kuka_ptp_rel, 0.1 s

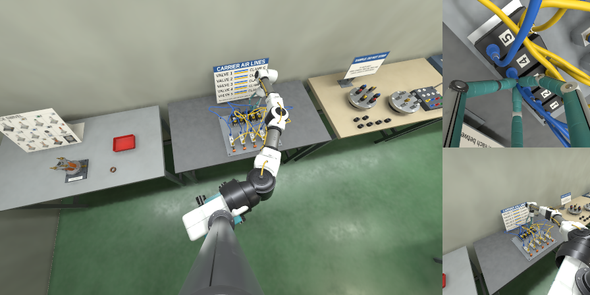R joints 71 52 -71 36 95 -91 -117, 565 -601 106, -5 29 -95, -16 94 30, 3, tips 0 -7 198, 8 6 200, -6 5 199. Torso joints 501. Base. Head -28 69. Camera 25 -37 1140, 32 -16 -93, -46 -89 0

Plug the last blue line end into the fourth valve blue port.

PTP_REL {A1 -0.08, A2 0.24, A3 0.04, A4 0.53, A5 0.03, A6 0.04, A7 0.28}
GRIP(16.7)
SET_thumb({thumb_x 0.0, thumb_y -1.3, thumb_z 1.0})
SET_index({index_x 1.7, index_y 0.7, index_z 1.0})
SET_middle({middle_x -1.1, middle_y 0.5, middle_z 0.9})
